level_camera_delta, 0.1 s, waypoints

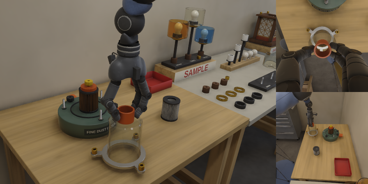R -8 390 681, 1 100 0, 81 -1 59, 42, tips 0 -33 176, 15 33 178, -15 30 177. Camera 1345, 3 43 90, 100 -7 0

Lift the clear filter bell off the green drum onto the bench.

R501513500500499501485t500524492i500479494m500483495
